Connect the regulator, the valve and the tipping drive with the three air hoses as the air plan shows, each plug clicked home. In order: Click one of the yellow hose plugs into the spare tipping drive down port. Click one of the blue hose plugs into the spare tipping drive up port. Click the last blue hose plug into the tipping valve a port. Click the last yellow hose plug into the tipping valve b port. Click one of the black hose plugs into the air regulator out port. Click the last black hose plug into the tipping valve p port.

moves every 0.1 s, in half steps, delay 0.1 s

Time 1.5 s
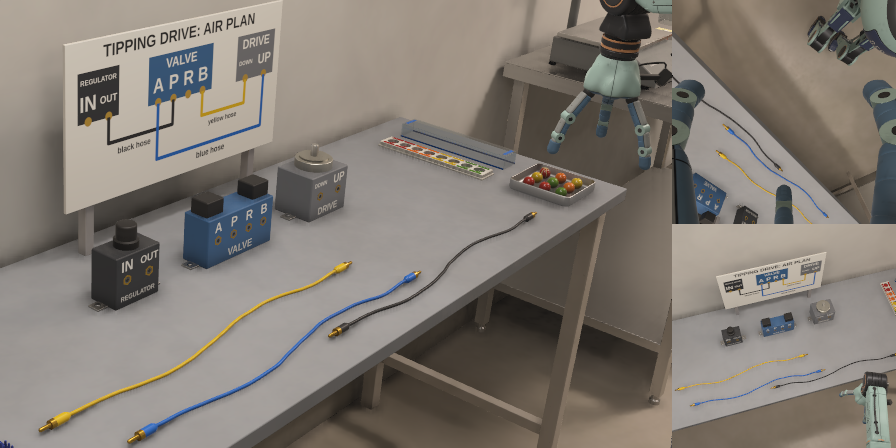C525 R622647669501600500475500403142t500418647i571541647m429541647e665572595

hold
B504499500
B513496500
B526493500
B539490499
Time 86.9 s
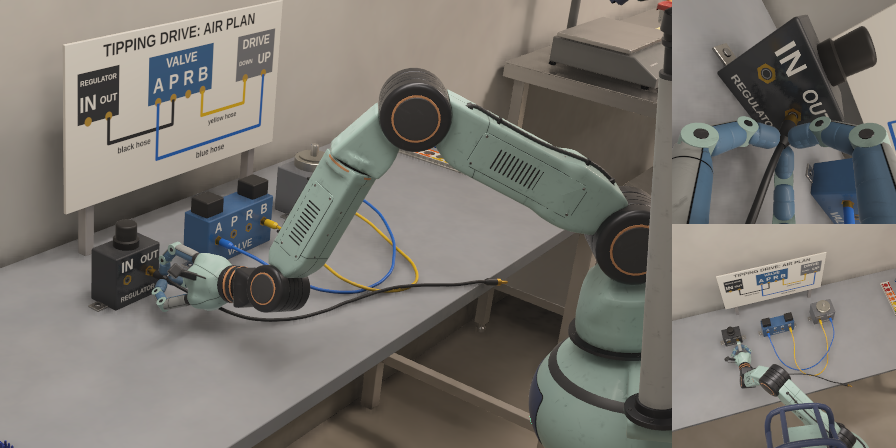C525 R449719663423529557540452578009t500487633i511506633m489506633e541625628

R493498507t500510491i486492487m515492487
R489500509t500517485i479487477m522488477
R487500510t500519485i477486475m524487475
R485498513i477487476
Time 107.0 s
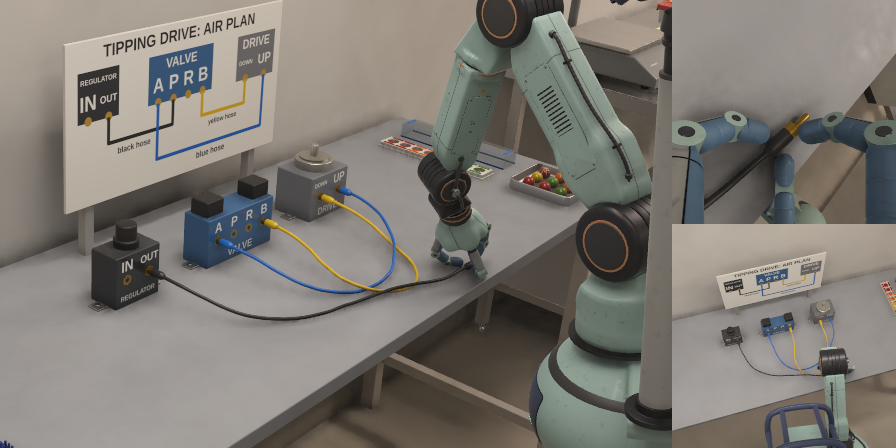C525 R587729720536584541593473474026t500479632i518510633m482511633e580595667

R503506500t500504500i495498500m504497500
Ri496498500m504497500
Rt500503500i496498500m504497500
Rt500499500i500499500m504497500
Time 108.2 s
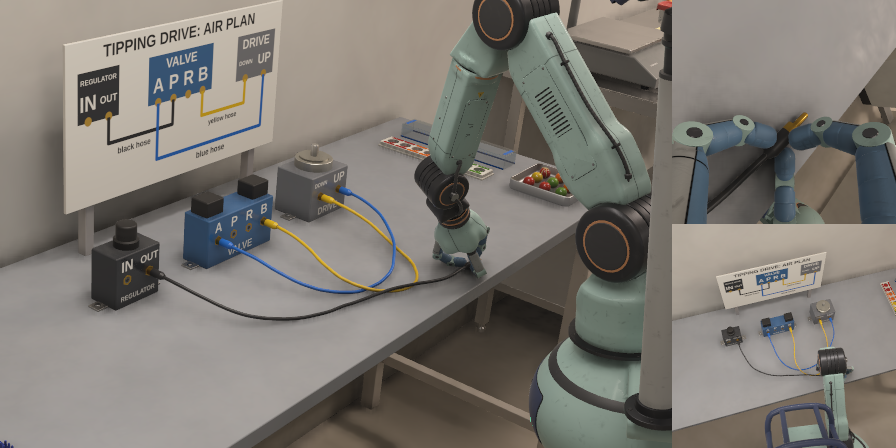C525 R587729720539581544592471473012t500484632i511506630m488508632e579596667

R497478497522500480500t500505498i497498499m506494496
R500464497520500483500t500506497i497498499m506493495
R499448499515500487500i497498499m507493494
R494438497510498490500t500507496m508492493
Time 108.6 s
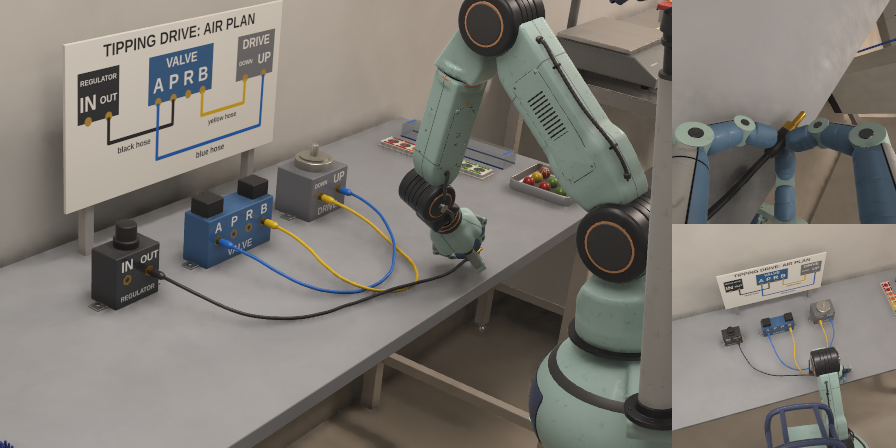C525 R587722720549568556587463468010t500485632i509505630m489508632e573598664

R476436493510488496500i497498499m508491492
R455446489508478500500t500508495m509491492
R438462486507472504500m509490491
R431480485507468507500
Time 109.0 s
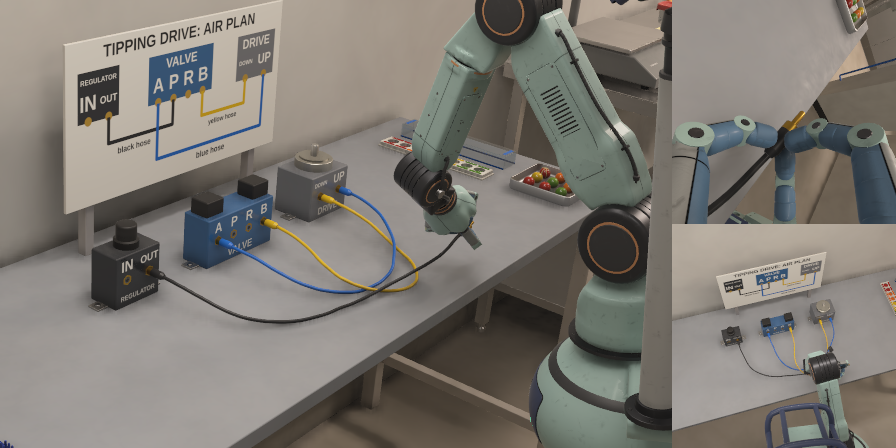C525 R580709719543563565590464476010t500485632i508504629m489508632e577591655

R425492485507464510500
R426498484506464508500t500509493m509489490
R426500484504464510500t500510493i496498499m511488489
R425500485503464511500t500511492i494497498m512487488
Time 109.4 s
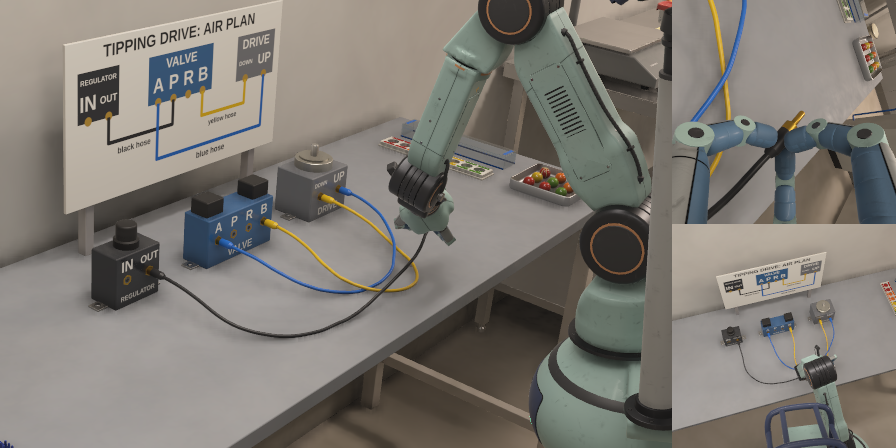C525 R563708716520561577595470499010t500485632i508504629m489508632e577589649

R425500485502462510500t500512491i494497497m512486486
R426500487500462511500
R426500487500464511500i494497497
R426500487500464511500
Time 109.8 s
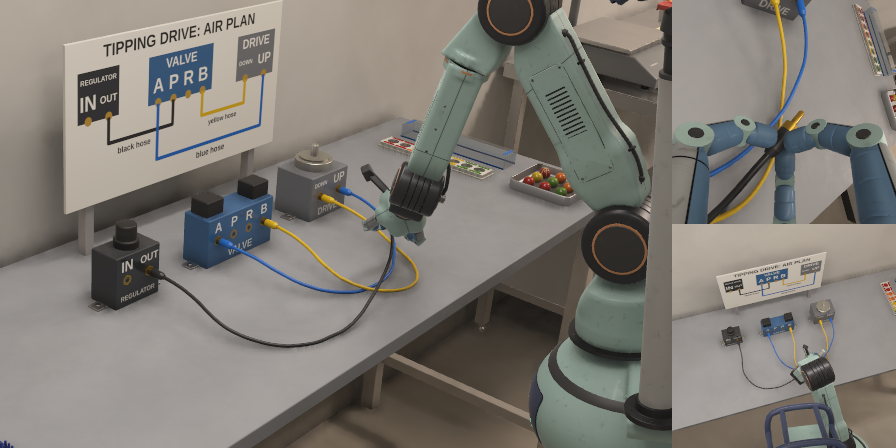C525 R545708713493561579594477525009t500485632i508504629m489507633e576588646

R425500488499462513500i496498500m512485486
R426500489497462511500
R426500489497464511500i498499500m512485485
R425500488497464511500
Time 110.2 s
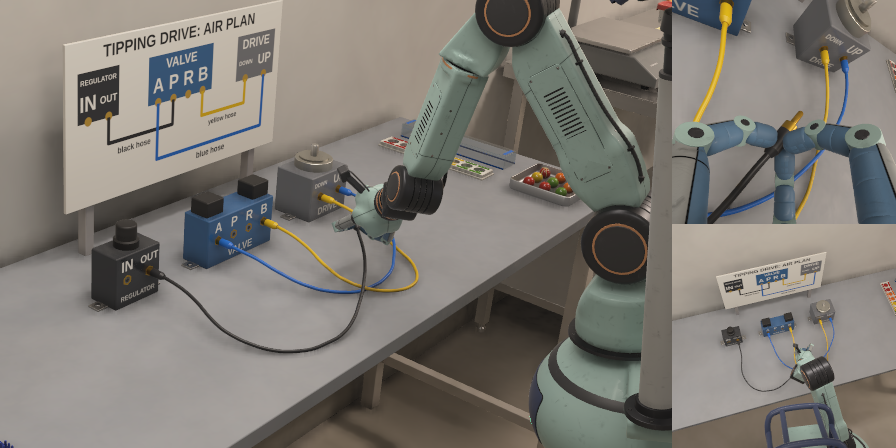C525 R528708710467559573585485550009t500485633i507504629m489507633e575589647

R425500488496462510500
R425500491496462510500i499499501m513484484
R424500492494462511500
R425502494493464510500
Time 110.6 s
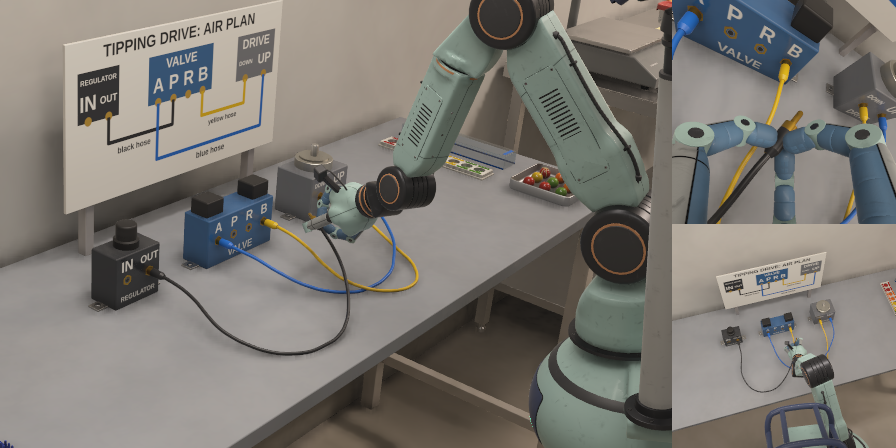C525 R510708706444558560569492572009t500485633i507504629m489507633e574591649

R428506491493464510500i499500502m512484484
R431510491493464510500
R439522488493464507500
R452530486493468507500
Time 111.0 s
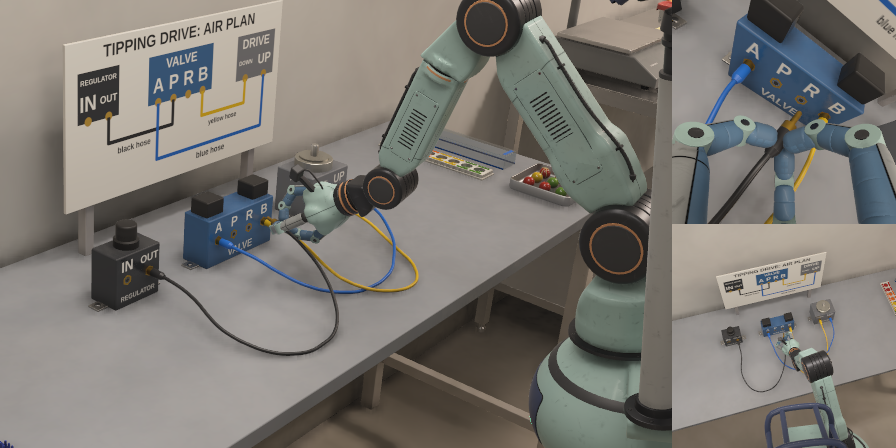C525 R494710704427556539548500588009t500485633i507504630m488507633e570595654

R470526490494478506500t500513490i500500502
R483520494496486504500
R491510497499492501500t500511491i501500502m511486487
Rt500509493i502501502m509489490
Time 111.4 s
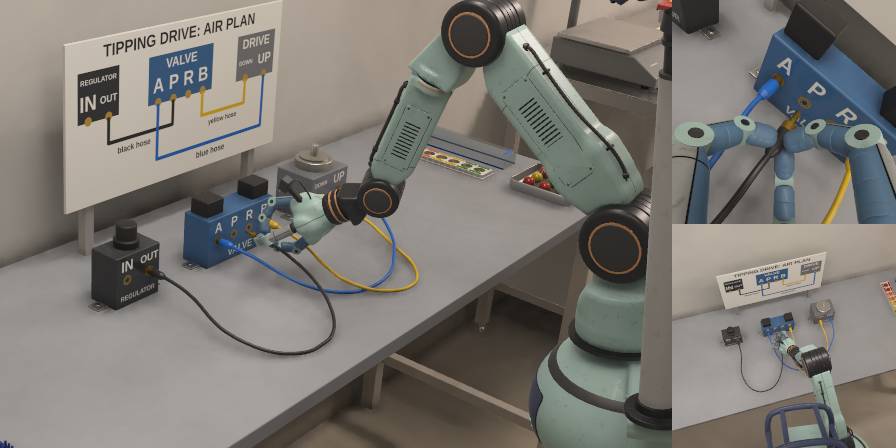C525 R488715701421555526534504594009t500485633i507505631m488507633e566601660

hold
Rt500511492m510488489
hold
hold
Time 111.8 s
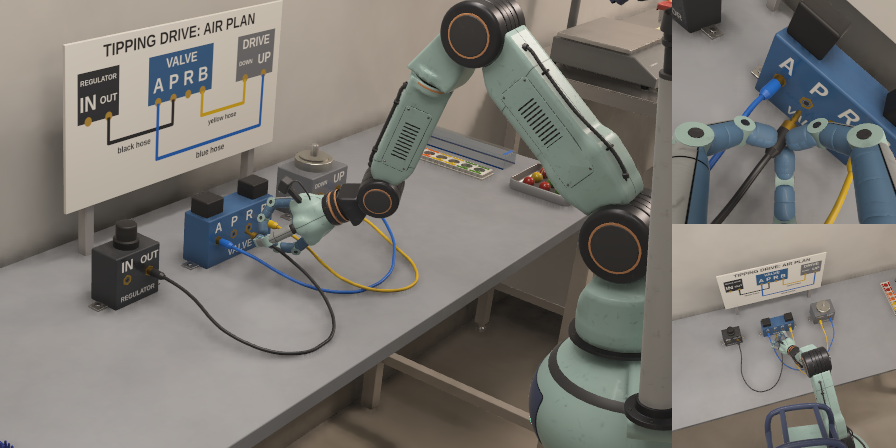C525 R488715701421555526533504594010t500485632i509505632m489507633e566602660

R496504504499502499500
R492508509496502496500
R486512511494504494500
R485514513494506494500
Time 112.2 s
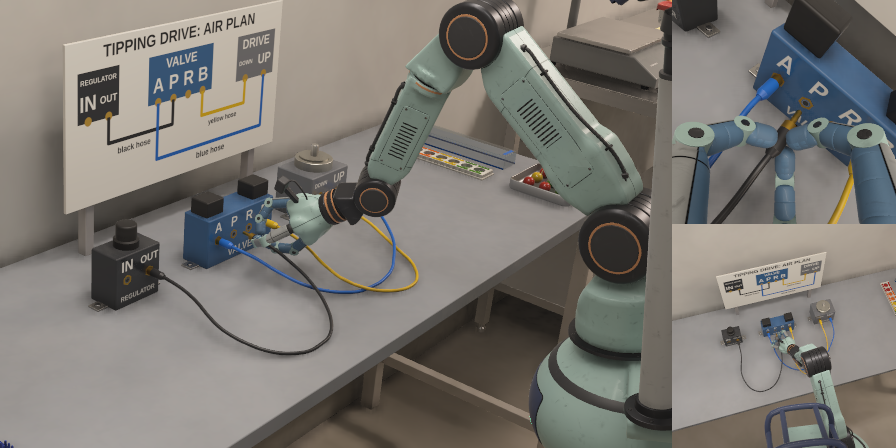C525 R486716702422557526535505594010t500485632i509506632m489508633e566602661

R485510513496504496500
R486506511499502496500
R487502510
R487502507
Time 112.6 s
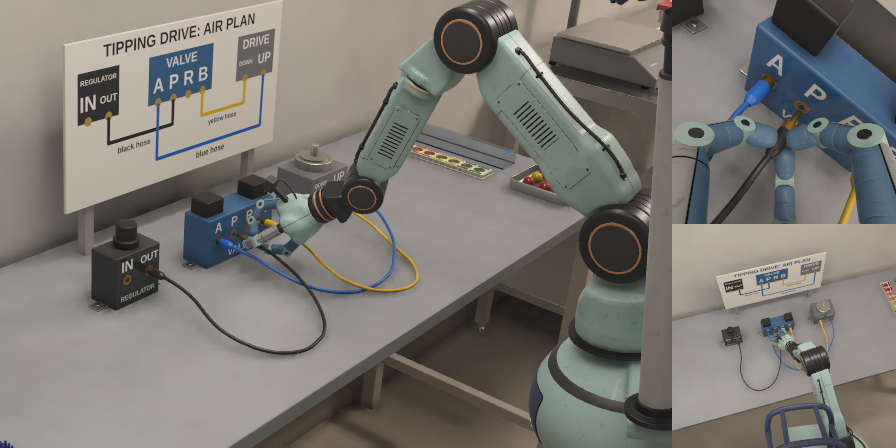C525 R483718705425560526537506593010t500485632i509506632m489508633e564605661

R487500507
R490500507
R492498509
R489498509i500499500
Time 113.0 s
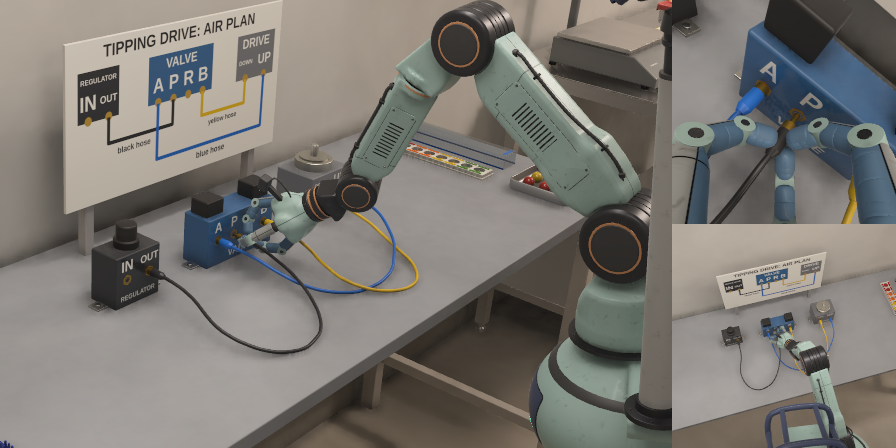C525 R481718706425560526537506593011t500485632i509506632m489507633e563606662

R489498509t499511491i498498498m511487487
R489500509t499512490i496497497m512486486
Ri496496497m513486486
Rt499512491i496497498m512486487
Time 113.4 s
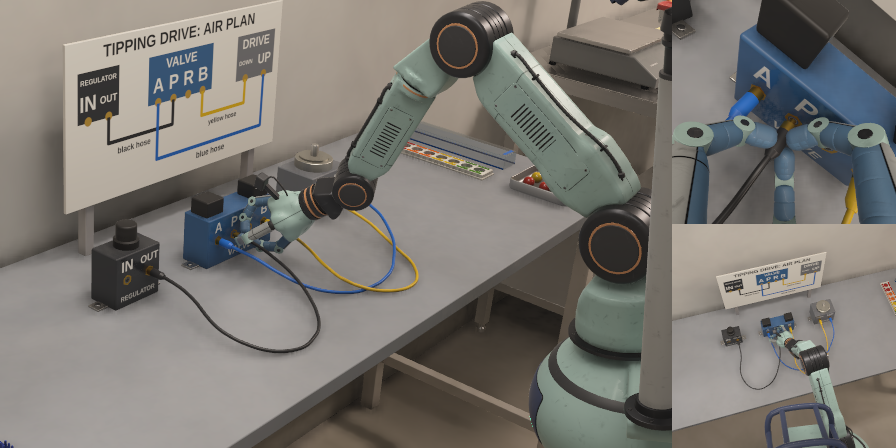C525 R480718708425561526537506593011t500485632i510505631m489507632e563607662

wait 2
Rt500507496i498499499m507493494
R499498501t500500499i499500500m501500500
Rt500498500i502501500m498501500
R500498500t500495500i504502500m496502500
